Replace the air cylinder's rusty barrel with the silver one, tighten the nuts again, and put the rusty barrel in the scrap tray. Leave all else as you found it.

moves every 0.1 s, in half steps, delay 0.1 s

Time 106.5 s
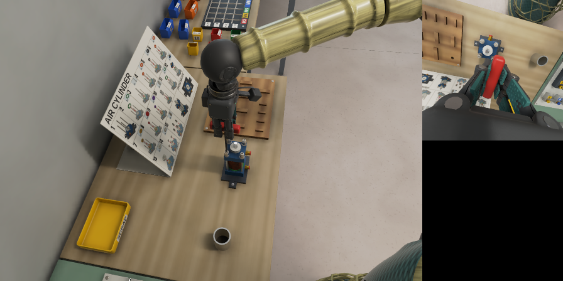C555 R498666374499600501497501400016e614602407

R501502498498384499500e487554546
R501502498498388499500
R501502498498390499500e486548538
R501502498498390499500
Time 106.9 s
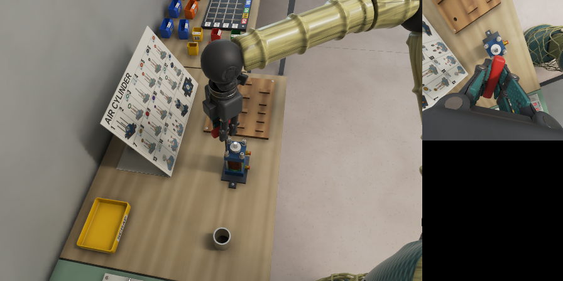C555 R498666373499600500572501431016e611612416

R501502498498388499500e484544531
R503502500500388500500
R502502501500390500500e485544527
R500502500498390499500
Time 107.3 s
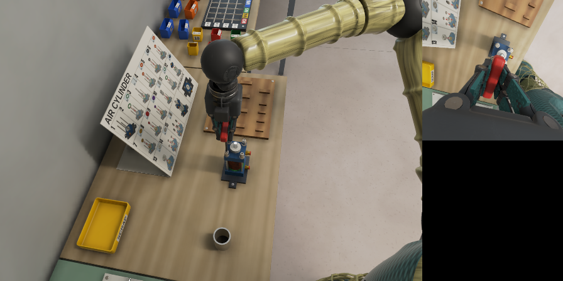C555 R498666373499600500600501506016e608621422

R500502500498390499500e482540521
R500502500500390500500
R500502500500396500500e487536518
R500502500500408500500
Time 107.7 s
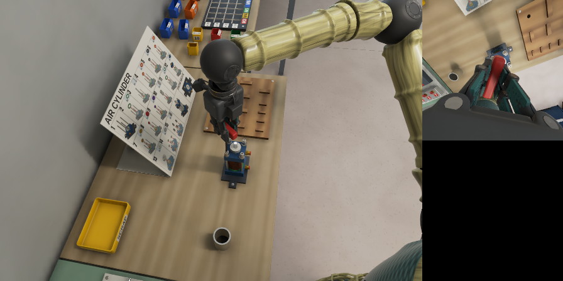C555 R498666373500600500565500576016e605629426

R500502500500434500500
R500502500500468500500
hold
R498502499500500500500
